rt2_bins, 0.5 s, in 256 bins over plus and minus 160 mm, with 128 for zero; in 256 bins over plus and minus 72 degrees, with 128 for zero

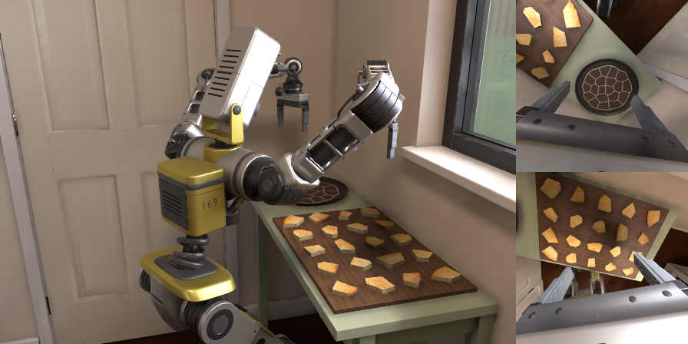R 357 -254 318, 0 0 -100, 0 -100 0, 110. L 478 177 301, 0 0 -100, 0 100 0, 110. Base. Camera -666 -985 650, 61 73 -31, 76 -65 -2

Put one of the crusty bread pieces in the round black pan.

0 127 127 128 128 128 128 0 128 127 128 128 128 128 0 125 128 101
